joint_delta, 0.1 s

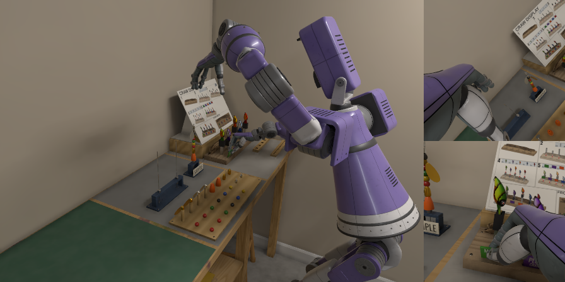R joints 81 41 -74 93 39 -25 62, 609 -38 58, 18 54 -82, 93 18 32, 0, tips 15 40 125, 16 55 126, 6 44 65, -10 42 57. L joints 23 126 36 101 116 -77 31, 433 299 463, 0 0 -100, -100 0 0, 96, tips 15 12 123, 21 -106 124, 4 -106 125, -13 -107 122. Torso joints 444. Base. Camera -340 1065 711, 65 -66 -38, -70 -71 3

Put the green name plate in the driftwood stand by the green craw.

R507498490487526515491500t502509497i501492497m500500500r500499500 B500500500
